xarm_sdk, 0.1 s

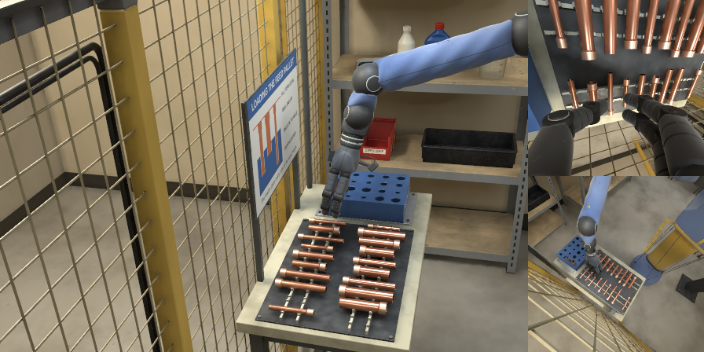R 839 -263 115, 13 33 -93, -22 93 30, 23, tips 0 -23 177, 15 22 178, -15 22 178. Base. Camera 139 1022 976, 52 -72 -46, -83 -55 -7
arm.set_servo_cartesian([839.3, -262.8, 115.3, 162.1, 11.0, -169.9])
arm.set_gripper_position(126)
arm.move_thumb(0.0, -23.3, 176.6)
arm.move_index(15.2, 21.7, 177.6)
arm.move_middle(-15.2, 21.8, 178.2)
base.move(0.0, 0.0, 0.0)

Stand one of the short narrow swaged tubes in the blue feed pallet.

arm.set_servo_cartesian([844.1, -226.8, 99.1, 169.3, 7.5, -155.2])
arm.move_middle(-15.2, 21.3, 178.1)
